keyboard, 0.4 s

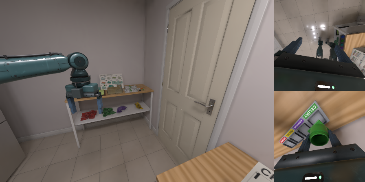R 715 468 186, 20 98 -1, -1 1 100, 57. L -221 212 357, 0 100 0, 100 0 -3, 110. Base. Head 2 19. Camera 597, 0 32 95, 100 0 0

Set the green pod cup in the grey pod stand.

R> a4 f43 s4 e2 x6
